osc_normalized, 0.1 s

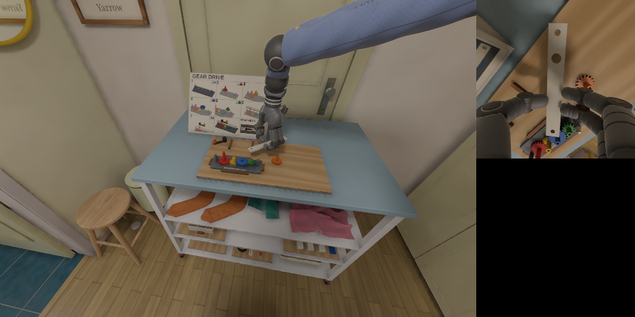R 760 16 67, -4 4 -100, -75 -66 1, 19, tips 0 -23 159, 15 18 160, -15 18 160. Base. Camera 139 13 525, 74 15 -66, 19 -98 0

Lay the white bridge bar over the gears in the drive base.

[-0.020, 0.015, 0.014, 0.000, 0.001, 0.116, 0.95, 0.000, 0.000, 0.000, 0.000, 0.000, 0.000, 0.000, 0.000, 0.000, 0.000, 0.000, 0.000]
